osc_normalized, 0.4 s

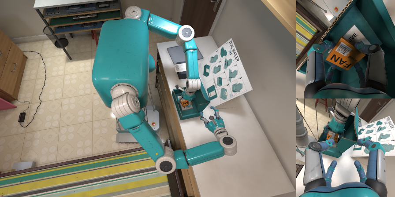R 466 -233 217, -9 88 -47, 97 -2 -22, 74, tips 0 -44 123, 44 0 123, 0 44 123, -44 0 123. L 388 -67 57, 0 0 -100, -21 98 0, 65, tips 0 38 123, 40 0 123, 0 -41 123, -39 0 123. Base. Camera 135 -542 1014, -1 46 -89, 100 0 -1

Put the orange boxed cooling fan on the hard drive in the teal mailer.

[0.000, 0.000, 0.000, 0.000, 0.000, 0.000, -0.18, 0.000, 0.000, 0.000, 0.000, 0.000, 0.000, 0.000, 0.000, 0.000, 0.000, 0.000, 0.000, 0.006, 0.006, -0.173, 0.000, 0.000, 0.000, 0.20, 0.000, 0.000, 0.000, -0.002, 0.006, 0.006, 0.006, -0.003, 0.004, -0.005, 0.006, 0.004, 0.000, 0.000, 0.000]
